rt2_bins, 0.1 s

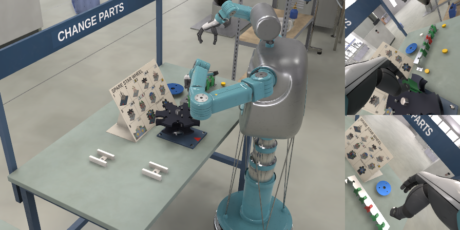R 399 -299 347, 0 0 -100, 100 0 0, 60, tips 15 9 125, 21 85 125, 4 84 125. L 399 86 225, 0 0 -100, -71 71 0, 1, tips 15 -35 124, 17 -58 125, 6 -45 63. Base. Camera -26 2002 1348, 22 -81 -54, -96 -27 1

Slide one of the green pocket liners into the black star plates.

0 128 128 128 128 128 128 94 128 128 128 128 128 128 128 128 128 128 128 126 128 128 128 255 128 128 128 128 128 128 128 128 128 128 128 128
